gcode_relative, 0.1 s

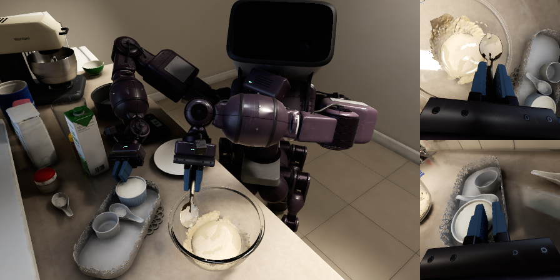R 695 -426 73, 97 5 -24, 1 -99 -17, 11. L 787 -179 171, 63 2 -78, 8 -100 4, 14. Camera 1263 -44 680, -78 -15 -60, -19 98 -1

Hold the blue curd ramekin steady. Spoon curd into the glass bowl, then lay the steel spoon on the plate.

T1 G91 G1 X0.0 Y0.0 Z0.0 A0.0 B0.0 C0.0 S10.3
T2 G91 G1 X-7.0 Y-13.8 Z4.1 A-0.1 B-2.1 C-6.2 S0.1
